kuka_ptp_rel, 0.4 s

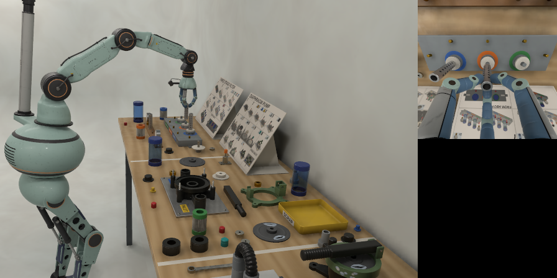R joints 17 44 59 2 71 -49, 600 -185 161, -1 0 -100, 86 52 -1, 15, tips 0 -16 146, 13 7 146, -13 7 146. Torso joints 289. Base. Camera -811 -1753 641, 68 67 -30, 71 -70 5

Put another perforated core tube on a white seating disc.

PTP_REL {A1 -0.03, A2 0.12, A3 0.30, A4 0.00, A5 -0.44, A6 0.01}
GRIP(0.0)
